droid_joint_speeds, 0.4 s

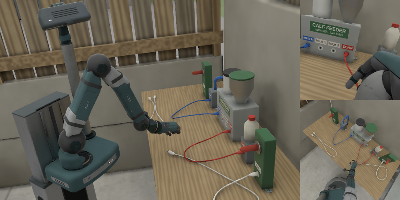R joints -63 24 137 -38 40, 263 471 937, -15 55 -82, 83 52 19, 14, tips 15 26 124, 15 67 125, 6 43 74. Torso joints 624. Base. Camera 1046 -671 1780, -57 71 -42, 81 58 -11

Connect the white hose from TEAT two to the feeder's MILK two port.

[-0.03, -0.09, -0.04, 0.32, -0.66, 0.86, 0.000, 0.000, 0.000, 0.000, 0.000, 0.000, 0.000, 0.000, 0.000, 0.000, 0.000, 0.000, 0.000]
